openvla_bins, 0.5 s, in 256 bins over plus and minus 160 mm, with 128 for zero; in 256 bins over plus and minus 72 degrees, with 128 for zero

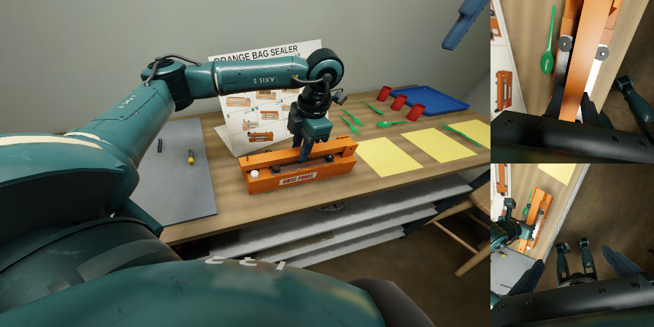R 270 -110 170, 0 70 72, 82 41 -39, 110. L 147 -31 500, 0 69 72, 26 70 -67, 31. Base. Head 34 46. Camera 430, 0 -70 -72

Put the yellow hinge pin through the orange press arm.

128 128 128 128 128 128 255 127 128 129 128 128 128 107 128 128 128 128 128
